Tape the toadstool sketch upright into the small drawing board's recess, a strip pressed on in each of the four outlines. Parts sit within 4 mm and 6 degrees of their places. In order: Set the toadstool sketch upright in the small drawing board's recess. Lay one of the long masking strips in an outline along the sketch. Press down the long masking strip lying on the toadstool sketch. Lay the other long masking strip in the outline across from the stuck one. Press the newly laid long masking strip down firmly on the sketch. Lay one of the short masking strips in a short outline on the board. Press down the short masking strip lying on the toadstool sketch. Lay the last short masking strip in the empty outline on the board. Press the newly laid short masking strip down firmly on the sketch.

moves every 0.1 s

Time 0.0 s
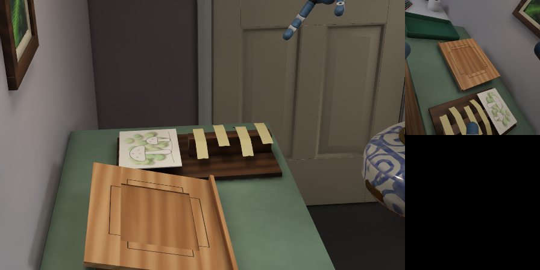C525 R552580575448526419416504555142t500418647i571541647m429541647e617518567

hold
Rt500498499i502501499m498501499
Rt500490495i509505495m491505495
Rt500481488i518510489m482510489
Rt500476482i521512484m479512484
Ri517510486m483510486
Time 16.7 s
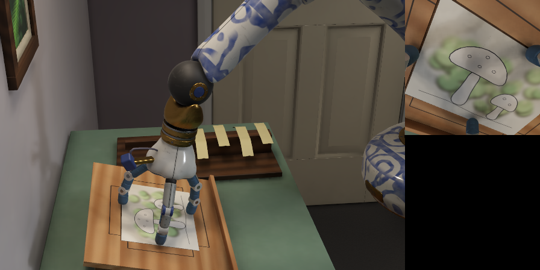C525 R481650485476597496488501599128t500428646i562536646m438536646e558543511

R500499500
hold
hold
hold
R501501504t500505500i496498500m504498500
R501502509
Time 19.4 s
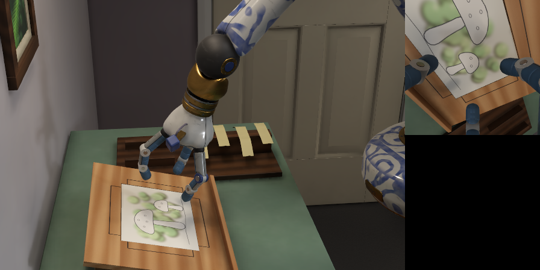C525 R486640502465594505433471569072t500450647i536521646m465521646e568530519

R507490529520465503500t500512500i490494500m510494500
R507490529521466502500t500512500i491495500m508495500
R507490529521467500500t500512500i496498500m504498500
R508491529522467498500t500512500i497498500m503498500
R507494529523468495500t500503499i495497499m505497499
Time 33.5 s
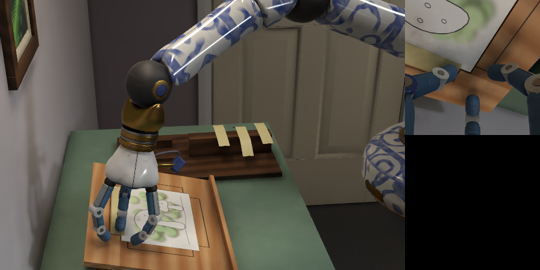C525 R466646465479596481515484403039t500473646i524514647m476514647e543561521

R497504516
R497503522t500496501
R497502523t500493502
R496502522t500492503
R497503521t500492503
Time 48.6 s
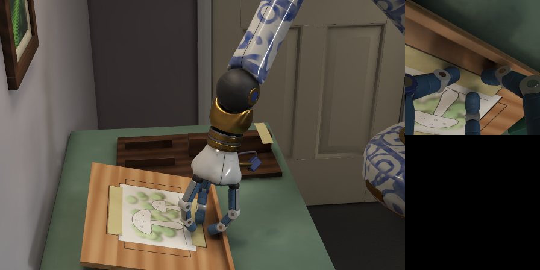C525 R500656485476595482516486402028t500475645i517510644m481511645e558537533

Rt500498502i506503502m496502501
Rt500497503
Rt500496503m495503502
R499503498t500494503i504502501m496502501
R498498496499500498500t500493503
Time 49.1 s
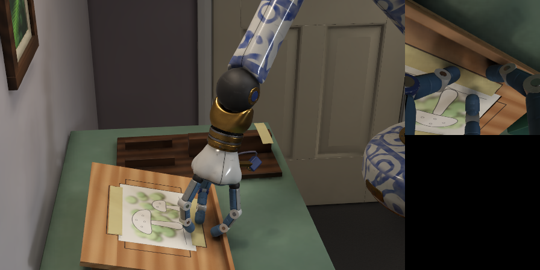C525 R500655485476595482516486402036t500474646i523513646m477513646e558537533

R497492493499501497500
R499491482t500495501
R502493471500500499500t500500499
R503499467t500503498
R502505471t500503499
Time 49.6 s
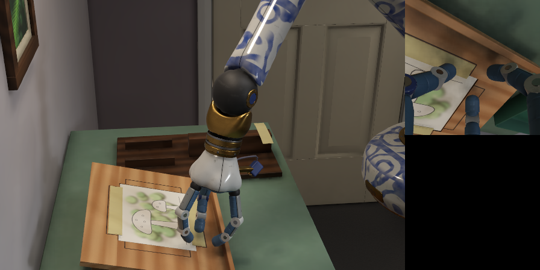C525 R500653472479596482515485402040t500471647i524514647m476514646e558538528

R500508482
R498509494
R498506508
R497504517
R497503522
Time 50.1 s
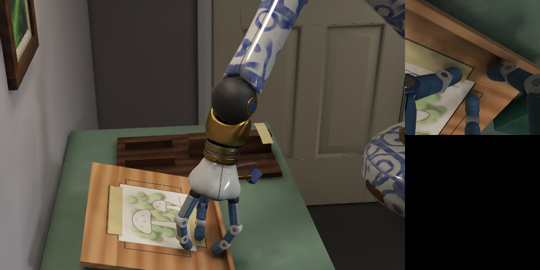C525 R499656473479596482515485402036t500478645i524514647m476514646e556540526

R498502523t500493502
R498502522t500492503
R498502522t500491503
R497502522t500490503
R498502522t500489503
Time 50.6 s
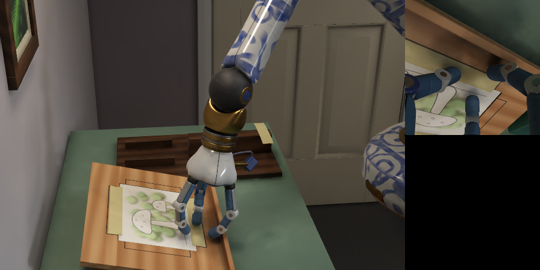C525 R498655484479596482515485402037t500476645i524514647m476514646e557539533

R498503522t500489503
R498503522t500489503
R497503522
R497503522t500489504
R498503522t500488504
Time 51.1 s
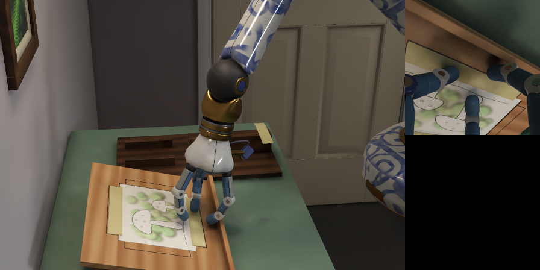C525 R497655495479596482515485402038t500474646i524514647m476514646e558538540

R498503523
R497504523
R497504521t500488503
R498504514
Rt500487503
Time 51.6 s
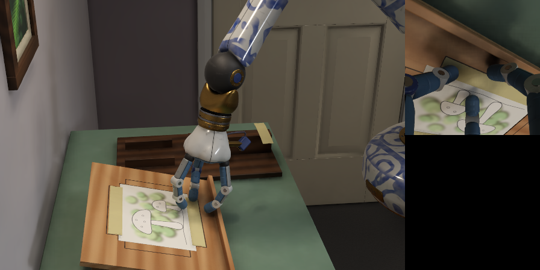C525 R496655504478596482515485402038t500473646i524514647m476514646e559538547

hold
Rt500487504
Rt500487504
R500501502
R501497503t500486503
R504490507501500501500
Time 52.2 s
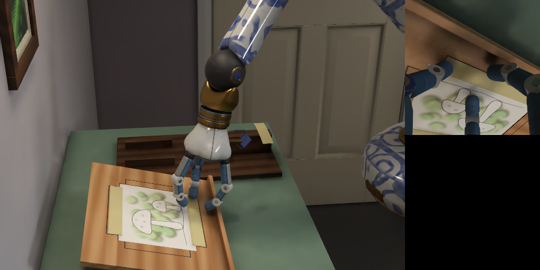C525 R497654505478596483515486402046t500463649i524514647m476514646e560537547

R507482512503501503500t500494501
R509474520507502505500t500507498e526476496
R511471529510502508500t500511498
R513472537513502509500t500510498
R514474542517503509500
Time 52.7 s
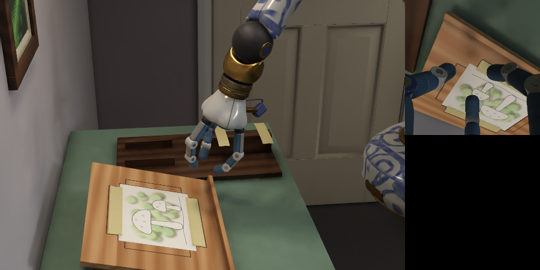C525 R502640520465594500512505401040t500470647i524514647m476514646e575524543

R513479545519504505500
R513485548521505499500t500501499
R512492550523506492500
R511499549524507486500
R509507545523507483500
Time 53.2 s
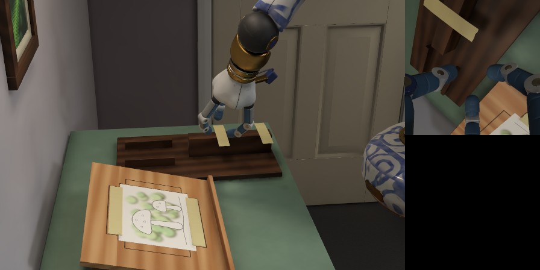C525 R509635547477589540507542410040t500472646i524514647m476514646e581521537

R508513538520506484500
R506517528514505488500
R503518518509503493500
R501515510505501496500
R501510505
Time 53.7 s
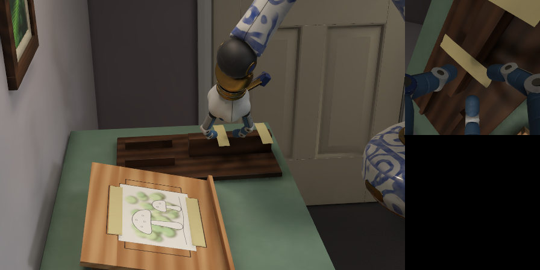C525 R512642559493582557510557418040t500472646i524514647m476514646e568529536

R500505501
hold
hold
hold
R500508505
R499515509
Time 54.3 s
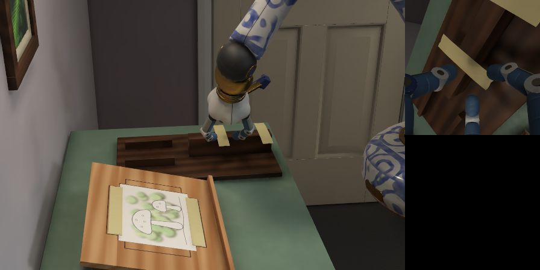C525 R511645560494582557510557419040t500472646i524514647m476514646e566530536

R499516509t500501500
R500513506t500502500i498499500m502499500
R500508503i497498499m503499499
R500504502t500505499i493496498m507496498
R500501501t500501500i499500500m501500500
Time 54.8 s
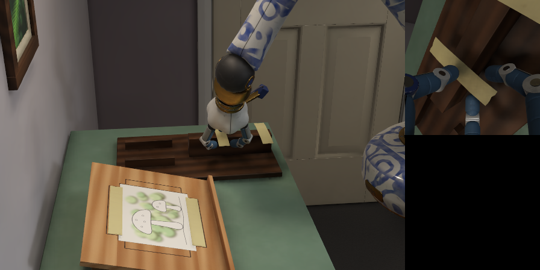C525 R511651563494582557510557419033t500474646i521512646m479512646e562533537

Rt500503499i496498499m504498499
Rt500500501i500500501m499500501
Rt500501500i499500500m500499500
Rt500504499i496497499m504497499
Rt500501500i500500501m500500501
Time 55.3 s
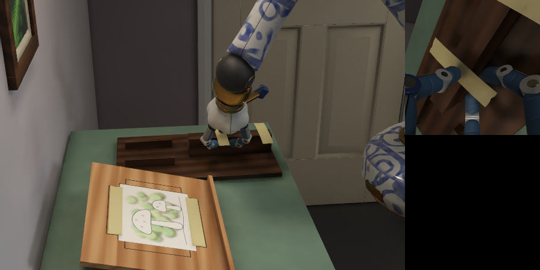C525 R511651563494582557510557419028t500477646i518511646m481511646e562533537

Rt500503499i496498499m504498499
R500499499t500500501i500500501m500501501
R500498498i499500500m501500500
R500497497t500503499i496497498m504498498
R501497496t500503501i497498501m503498501
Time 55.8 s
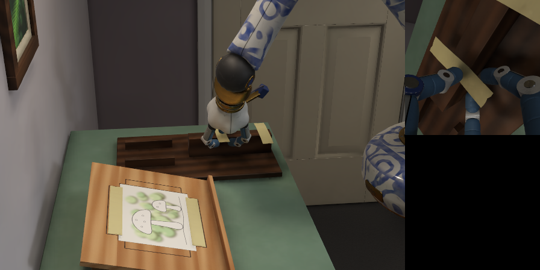C525 R511650563494582557510557419023t500479646i516509646m483510646e563533537

R501497495t500504501
R500497495t500503501i498499502m501499502
R500498495t500505500i496498500m504498500
R501499496t500506500i495497500m505497500
R501499498t500505500i495497500m505497500
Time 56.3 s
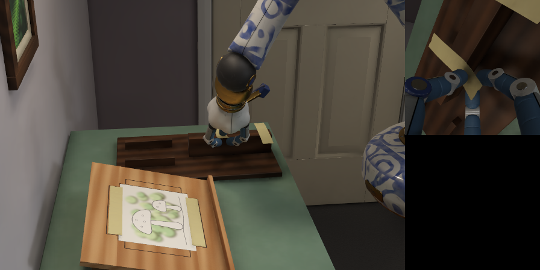C525 R512649560494582557510557419011t500486647i511506647m488507647e563532536

Rt500505500i495497500m505497500
R500500500t500506500i494497500m505497500
Rm505497500
Rt500502499i497498498m502499499
Rt500505496i494496495m506496495
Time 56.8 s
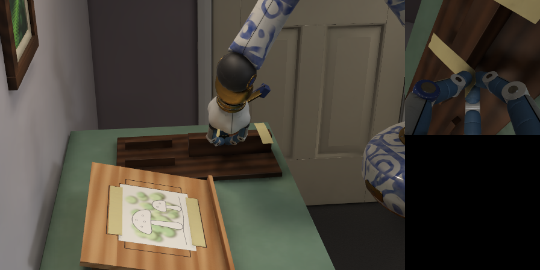C525 R512649560494582557510557419001t500491648i507505648m493505648e563532535

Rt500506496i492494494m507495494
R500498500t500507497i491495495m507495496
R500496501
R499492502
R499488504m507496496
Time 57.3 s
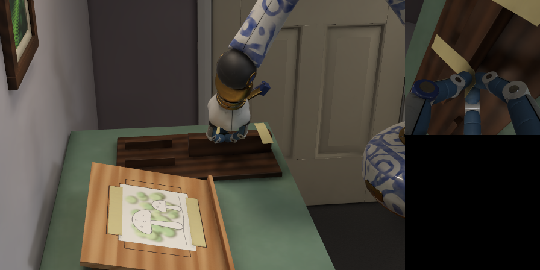C525 R512648560494582557510557419000t500491647i506504647m493504646e564531536

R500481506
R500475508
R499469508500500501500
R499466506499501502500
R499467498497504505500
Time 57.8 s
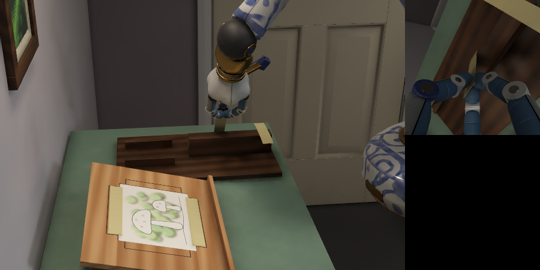C525 R511633564492582556508557418000t500491647i505504647m494504646e574525538

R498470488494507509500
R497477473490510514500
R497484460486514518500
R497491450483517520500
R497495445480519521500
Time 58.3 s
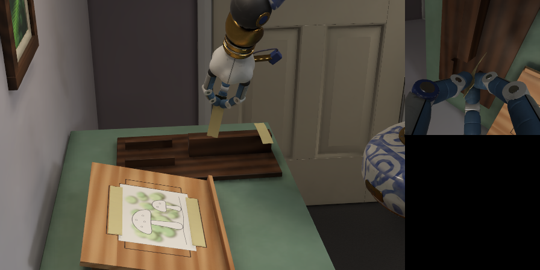C525 R509622550481588543480540410000t500491647i505504647m494504646e586518535

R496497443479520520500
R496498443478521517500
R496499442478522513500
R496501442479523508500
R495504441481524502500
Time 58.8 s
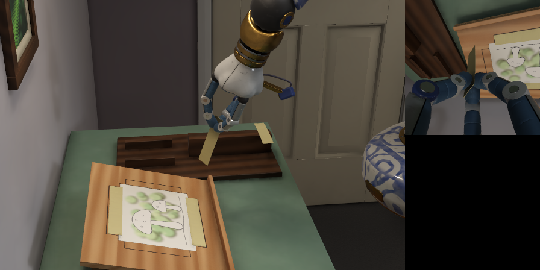C525 R507621518465592520439494421000t500491647i505504647m494504646e590516529

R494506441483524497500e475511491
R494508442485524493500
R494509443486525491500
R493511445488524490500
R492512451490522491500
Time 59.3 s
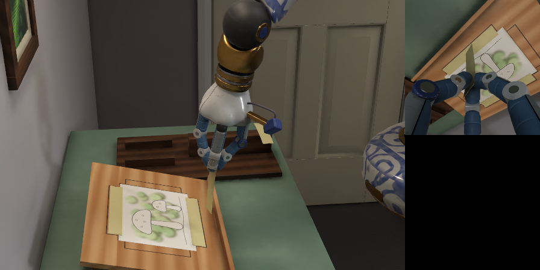C525 R505625486481598506409485461000t500491647i505504647m494504646e574525521

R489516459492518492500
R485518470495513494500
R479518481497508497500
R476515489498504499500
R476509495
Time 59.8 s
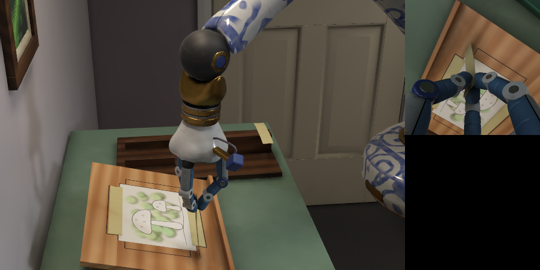C525 R496634467494600500401494488000t500491647i505504647m494504646e560540513

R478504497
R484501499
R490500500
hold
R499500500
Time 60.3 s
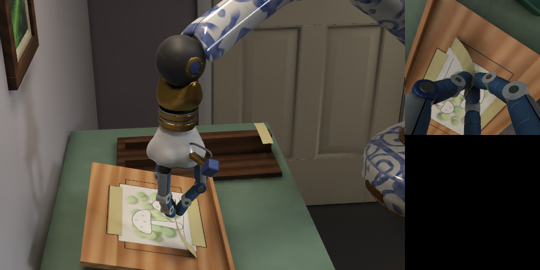C525 R488635466494600500401494488000t500491647i505504647m494504646e555546511

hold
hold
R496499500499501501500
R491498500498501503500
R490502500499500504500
